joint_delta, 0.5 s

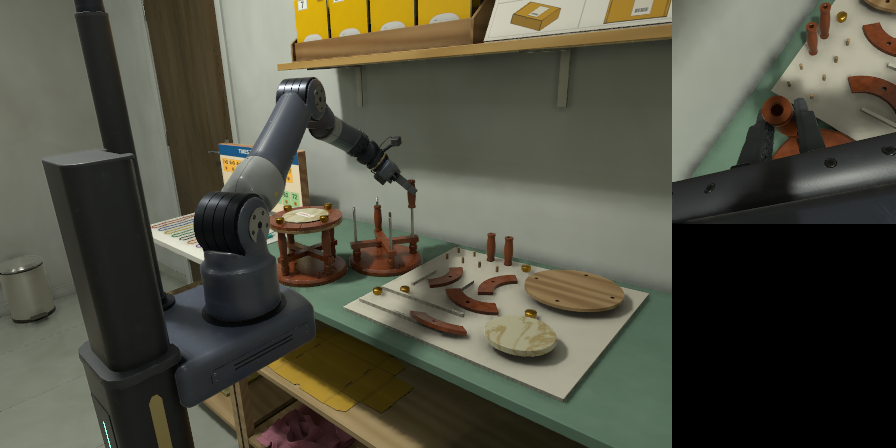R joints -22 62 48 -51 58 89, 749 116 228, 53 -50 -68, -69 -73 0, 23. Torso joints 574. Base. Camera -372 -746 583, 65 70 -31, 72 -69 -7

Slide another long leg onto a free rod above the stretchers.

R500557505467462559477 B500500500
